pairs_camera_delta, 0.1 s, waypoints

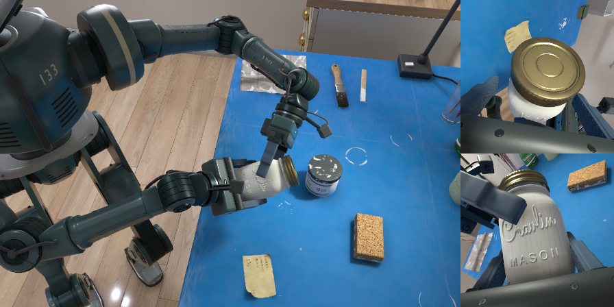R 55 64 909, 74 -4 67, 24 95 -21, 76. L 79 44 897, -37 93 -4, -23 -13 -96, 110. Camera 1668, 0 -63 -77

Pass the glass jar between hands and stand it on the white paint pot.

R: position x=+0 y=+0 z=-1 rotation rx=-0.6 ry=-0.2 rz=+0.1 grip=-10 | L: position x=-5 y=+16 z=+0 rotation rx=-0.2 ry=+0.8 rz=-0.4
